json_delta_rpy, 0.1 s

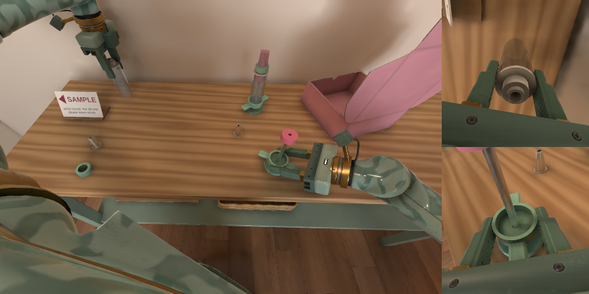R 467 24 30, 0 92 -38, 100 0 0, 49. L 489 588 104, -2 2 -100, 94 35 -1, 41. Base. Head 29 54. Camera 177 36 435, 51 28 -81, 48 -88 0

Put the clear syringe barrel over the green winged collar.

{"right": {"grip": 0.36}, "left": {"position": {"x": -1.1, "y": -14.5, "z": 12.1}, "rotation": {"roll": 0.2, "pitch": -0.5, "yaw": 3.4}, "grip": 0.28}}
